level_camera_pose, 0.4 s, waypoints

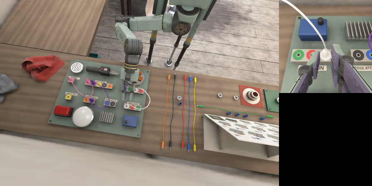R -37 675 233, -11 69 -71, -99 0 15, 19. Base. Camera 772, 4 94 35, 100 -4 0
R491669308489569429401500515019 B500500500

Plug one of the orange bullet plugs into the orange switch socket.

R494648312493589455401499515023
